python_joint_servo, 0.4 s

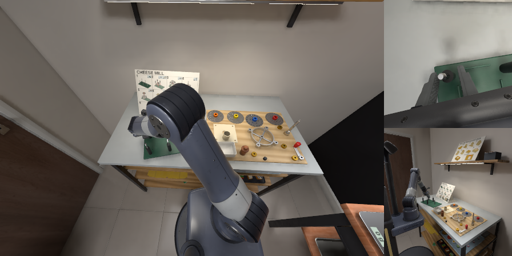R joints -53 46 82 -34 31 -120, 459 430 69, 48 17 -86, 33 -94 0, 36. Torso joints 521. Base. Camera 16 157 679, 62 2 -78, 3 -100 0
arm.servo_j([-0.931, 0.800, 1.429, -0.596, 0.535, -2.090])
arm.gripper.move(0.036)
torso.move(0.521)
base.move(0.000, 0.000, 0.000)

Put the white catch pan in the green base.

arm.servo_j([-0.930, 0.746, 1.414, -0.537, 0.592, -2.160])
